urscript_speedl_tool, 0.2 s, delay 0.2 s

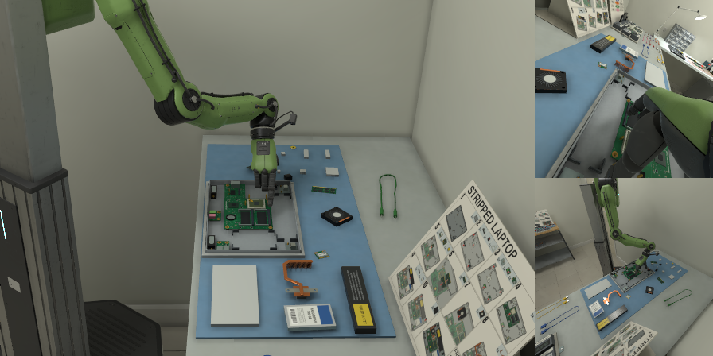R 41 929 1562, 9 100 -1, -3 -1 -100, 72, tips 15 -12 123, 15 106 124, 7 43 74, -10 40 66. Base. Camera 978, 2 49 87, 100 -4 0

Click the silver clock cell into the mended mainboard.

speedl(in_tool([0.000, 0.000, 0.000, 0.00, 0.00, 0.00]), a=5)
rq_move(64)
set_thumb([0.000, 0.000, 0.000])
set_index([0.000, 0.000, 0.000])
set_middle([0.000, 0.000, 0.000])
set_ring([0.000, 0.000, 0.000])
set_base([0.000, 0.000, -0.01])
